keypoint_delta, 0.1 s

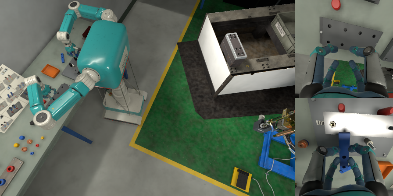R -627 1194 919, 1 100 0, -91 1 -41, 27, tips 0 -20 122, 22 0 122, 0 21 123, -20 0 122. L -727 1160 527, 0 100 1, -55 -1 83, 40, tips 0 26 123, 27 0 123, 0 -27 123, -27 0 123. Base. Camera 1298, -1 92 40, 100 1 0

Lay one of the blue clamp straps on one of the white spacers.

R511500488488500492513499507t500521487i471500482m500470481r528500482 L500500500498500504503500496t500500500i499500500m500500500r500500500 B500500500
